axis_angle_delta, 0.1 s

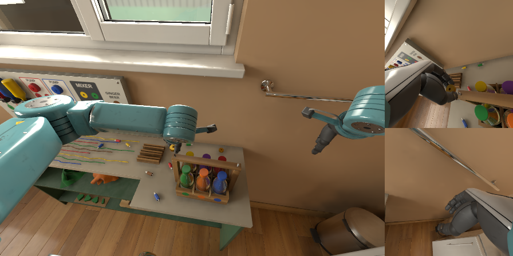R 467 -336 291, 0 0 -100, 77 -64 0, 40, tips 15 20 124, 21 74 126, 4 74 125. L 442 120 239, 0 0 -100, -79 -62 0, 18, tips 14 -30 124, 21 -61 125, 5 -64 125. Base. Camera 126 11 641, 72 10 -69, 14 -99 0

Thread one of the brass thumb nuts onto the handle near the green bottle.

right position: 0.0 0.0 0.0; gripper: 4.0; thumb: 0.0 -0.1 0.0; index: 0.0 0.0 0.0; middle: 0.0 0.0 0.0
left position: 0.0 -0.2 -0.2; rotation: -0.54 0.03 -0.84 0.3; gripper: 0.3; thumb: 0.2 -1.1 -0.2; index: 0.0 0.8 -0.2; middle: 0.0 0.4 -0.1
base: 0.0 0.0 0.0
